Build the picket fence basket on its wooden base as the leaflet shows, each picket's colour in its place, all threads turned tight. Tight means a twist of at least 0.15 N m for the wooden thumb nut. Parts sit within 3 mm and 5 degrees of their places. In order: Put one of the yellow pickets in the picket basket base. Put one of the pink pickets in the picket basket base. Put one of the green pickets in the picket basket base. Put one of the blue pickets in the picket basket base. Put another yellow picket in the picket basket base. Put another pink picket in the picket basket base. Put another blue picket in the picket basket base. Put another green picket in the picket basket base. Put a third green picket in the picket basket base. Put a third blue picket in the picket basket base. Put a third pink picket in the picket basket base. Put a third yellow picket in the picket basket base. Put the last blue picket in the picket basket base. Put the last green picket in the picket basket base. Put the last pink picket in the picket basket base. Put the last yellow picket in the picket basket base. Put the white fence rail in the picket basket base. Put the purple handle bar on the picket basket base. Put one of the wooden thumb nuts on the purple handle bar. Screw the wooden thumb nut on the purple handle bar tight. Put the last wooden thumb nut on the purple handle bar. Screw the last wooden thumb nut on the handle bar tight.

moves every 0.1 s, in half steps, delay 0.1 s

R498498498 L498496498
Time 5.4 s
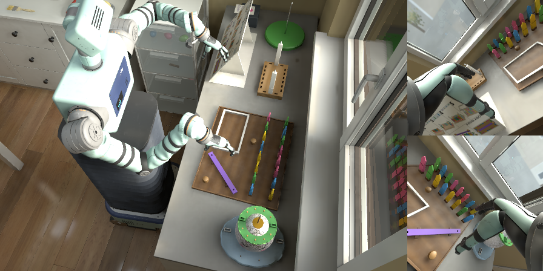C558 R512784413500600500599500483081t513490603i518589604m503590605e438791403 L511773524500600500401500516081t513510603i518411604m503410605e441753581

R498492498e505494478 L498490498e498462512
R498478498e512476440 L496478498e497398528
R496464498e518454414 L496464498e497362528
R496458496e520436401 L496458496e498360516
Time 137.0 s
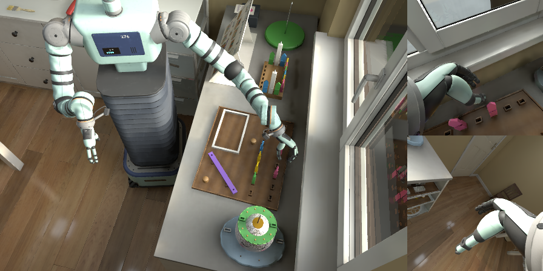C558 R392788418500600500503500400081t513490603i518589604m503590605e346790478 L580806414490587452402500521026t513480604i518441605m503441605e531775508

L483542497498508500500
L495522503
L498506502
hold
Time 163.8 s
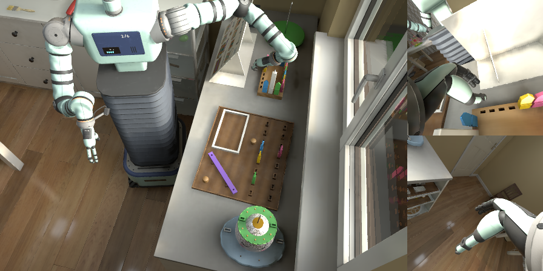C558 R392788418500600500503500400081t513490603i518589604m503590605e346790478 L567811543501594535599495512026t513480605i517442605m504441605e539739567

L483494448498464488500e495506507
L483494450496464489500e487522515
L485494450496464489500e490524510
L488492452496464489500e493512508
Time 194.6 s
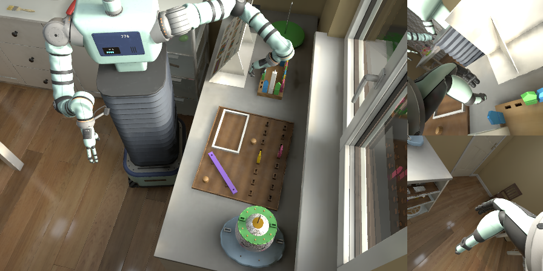C558 R392788418500600500503500400081t513490603i518589604m503590605e346790477 L562810532501599511600498509026t513480605i517442605m503441606e535742571

L479490451500464498500e489524506
L479490451498462498500e487532507
L484490452498462498500e491522504
L486490454498462498500
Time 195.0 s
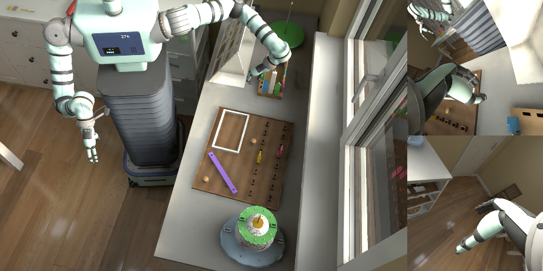C558 R392788418500600500503500400081t513490603i518589604m503590605e346790477 L557808520500599511593496537026t513480605i517442605m503441606e533745573

L486490454497464497500
L488490455497464497500
L490488455498464498500
L492488455500464498500
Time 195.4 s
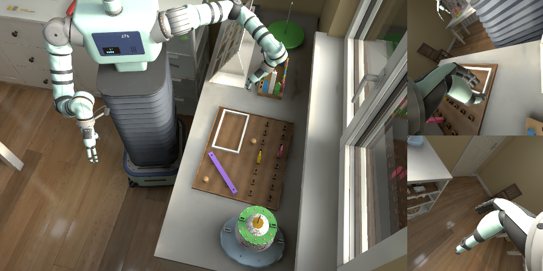C558 R392788418500600500503500400081t513490603i518589604m503590605e346790478 L555807510499600510579495561026t513480605i517442605m503441606e532748573

L494490454499464496500
L495490456497464497500
L497488458498464498500
L499488457498464498500
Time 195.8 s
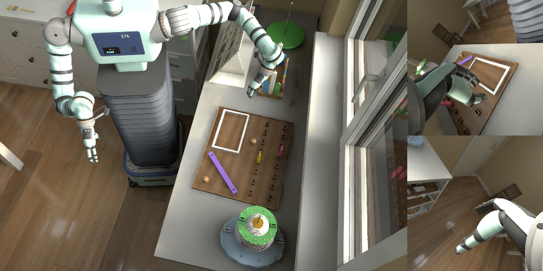C558 R392788418500600500503500400081t513490603i518589604m503590605e346790478 L554805501498600509561494579026t513480605i517442605m503441606e532749573

L499490457497464497500
L501490457497462497500
L503488456497462497500
L503488456497464497500
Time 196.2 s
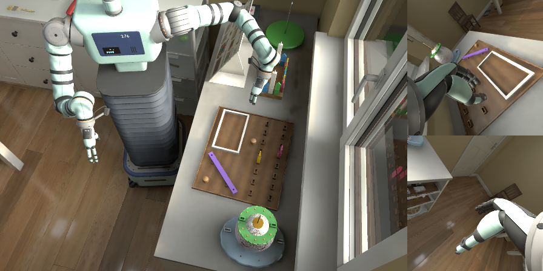C558 R392788418500600500503500400081t513490603i518589604m503590605e346790477 L554803489497600507533494594026t513480605i517442605m503441606e533749571

L505490458498464498500
L505490458500464498500
L508490460499464496500e514496479
L510490459497464497500e513498477
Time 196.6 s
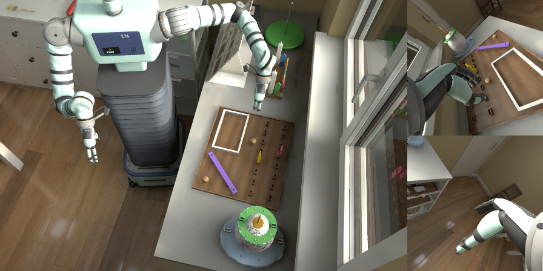C558 R392788418500600500503500400081t513490603i518589604m503590605e346790477 L556802479497600506505494600026t513480605i517442605m503441606e536747567

L512490459498464498500e515500472
L514490458498464498500
L516492458497464497500
L518492457499464496500
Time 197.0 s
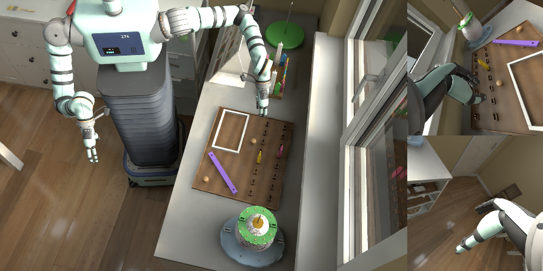C558 R392788418500600500503500400081t513490603i518589604m503590605e346790477 L559800469497600504477495597026t513480605i517442605m503441606e540747561

L518492457500462498500
L520494459498462498500
L522496459497464497500
L524496458497464497500
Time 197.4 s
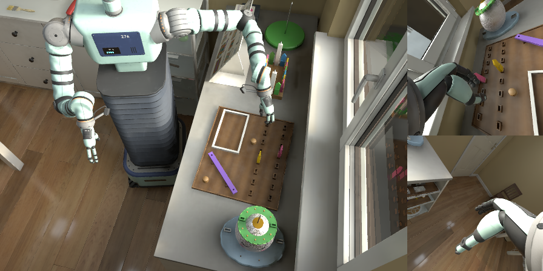C558 R392788418500600500503500400081t513490603i518589604m503590605e346790477 L563800459497600503450496587026t513480605i517442605m503441606e543746551

L526498458500464498500
L528504459500464498500
L532508458497462497500
L532512460497464497500
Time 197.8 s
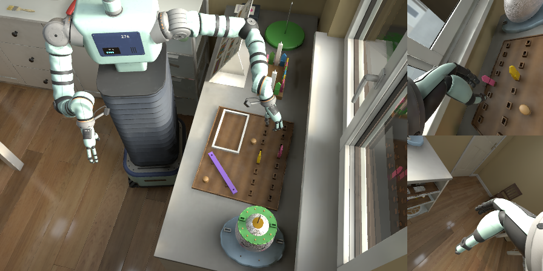C558 R392788418500600500503500400081t513490603i518589604m503590605e346790477 L570801450498600502428497570026t513480605i517442605m503441606e546748539

L535520462500464498500
L535528462500464498500
L534538466500466498500
L527544474500468498500
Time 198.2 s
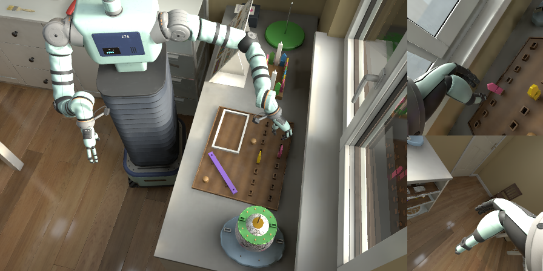C558 R392788418500600500503500400081t513490603i518589604m503590605e346790477 L578806440499600501412498547026t513480605i517442605m503441606e545754525

L515542485499476496500
L505534495497486497500
L500518500498494498500
L498504502500498500500
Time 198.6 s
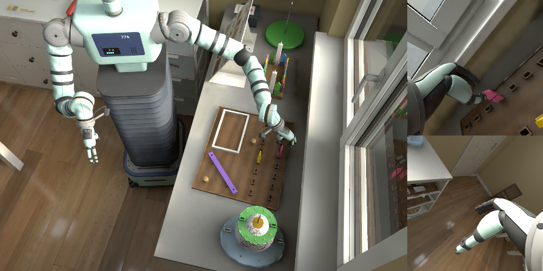C558 R392788418500600500503500400081t513490603i518589604m503590605e346790478 L583815436500600500405500530026t513480605i517442605m503441606e541761515

hold
L497496503
hold
L498498502t500496500i500502500m500504500
L497514503t500494500i500504500m500506500
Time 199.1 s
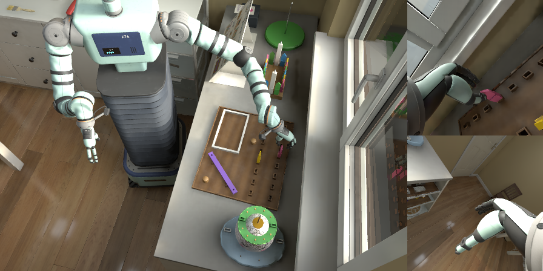C558 R392788418500600500503500400081t513490603i518589604m503590605e346790478 L583816436500600500404500529026t513480605i517442605m503441606e541762515

L493530504t500494500i500504500m500506500
L495532503t500495500i500505500m500506500
L497528503t500495500i500505500m500506500
L498514500t500495500i500505500m500506500
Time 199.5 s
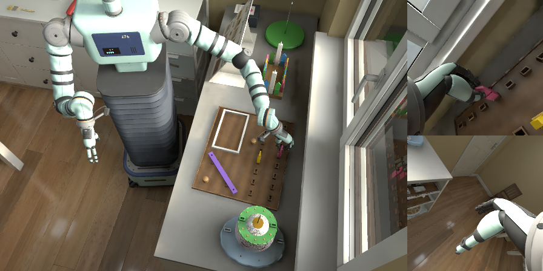C558 R392788418500600500503500400081t513490603i518589604m503590605e346790478 L582822436500600500404500529015t513474605i517446605m503447606e539765514

Lt500495500i500505500m500506500
Lt500495500i500505500m500506500
L497496503t500498500i500505500m500502499
L498498502i500503500m500502499
